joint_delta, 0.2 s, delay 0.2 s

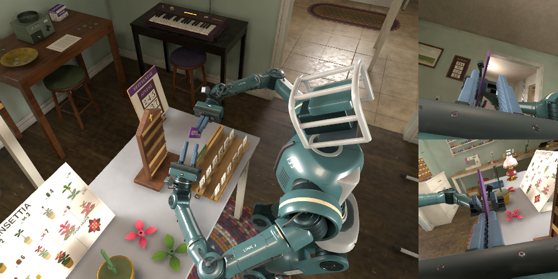R joints 80 58 -74 108 -31 37 -60, 470 -66 1057, 14 98 -16, 99 -15 -4, 3. L joints 64 36 -82 88 -142 -63 52, 475 17 1053, -3 -73 68, -99 12 9, 30. Torso joints 299. Base. Camera 212 730 1893, 18 -66 -73, -97 -26 0

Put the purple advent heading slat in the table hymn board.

R560487488346464676511501 L468573503547543466552500 B500500500
